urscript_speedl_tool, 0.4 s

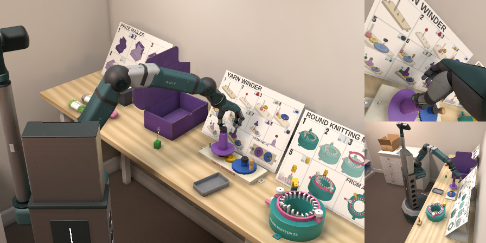R 196 1167 1879, 0 100 -1, 93 0 37, 45, tips 19 14 125, 21 73 125, 4 73 125. Base. Camera 1313, 0 52 85, 100 0 0

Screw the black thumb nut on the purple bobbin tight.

speedl(in_tool([-0.077, 0.004, 0.000, 0.00, 0.01, 0.15]), a=5)
rq_move(171)
set_thumb([-0.008, 0.008, -0.001])
set_index([0.000, 0.000, 0.000])
set_middle([0.000, 0.000, 0.000])
set_base([0.001, 0.000, -0.001])
